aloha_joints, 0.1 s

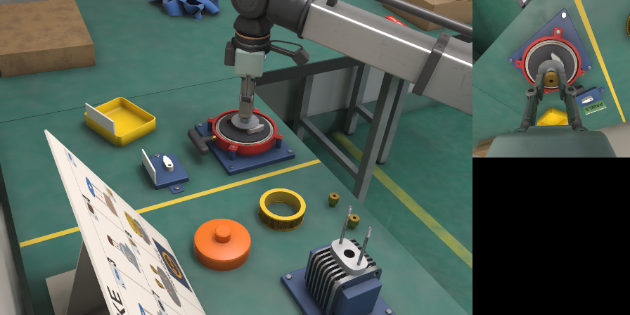R joints -36 98 178 182 0 -98 -21, 709 476 93, 0 0 -100, -83 55 0, 25. Torso joints 539. Base. Camera -43 912 643, 69 -39 -62, -45 -89 6
[-0.626, 1.707, 0.178, 0.182, -0.002, -1.705, -0.362, 0.26, 0.539, 0.000, 0.000, 0.000]

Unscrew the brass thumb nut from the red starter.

[-0.625, 1.709, 0.178, 0.182, -0.001, -1.706, -0.981, 0.00, 0.540, 0.000, 0.000, 0.000]
